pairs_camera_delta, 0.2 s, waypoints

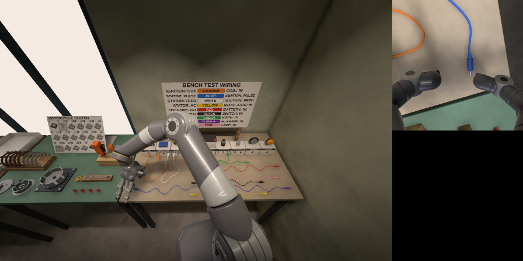R -375 324 882, -2 75 66, -38 61 -70, 41, tips 0 -33 158, 30 125 157, 0 31 160, -30 125 157. Base. Camera 907, 0 -73 -68

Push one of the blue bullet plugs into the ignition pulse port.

position x=-2 y=+34 z=+2 rotation rx=-0.5 ry=-3.7 rz=-4.1 thumb thumb_x=+0 thumb_y=+0 thumb_z=+0 middle middle_x=+0 middle_y=+0 middle_z=+0 ring ring_x=+0 ring_y=-1 ring_z=+1 | base forward=+0 left=+0 turn_left=+0.0
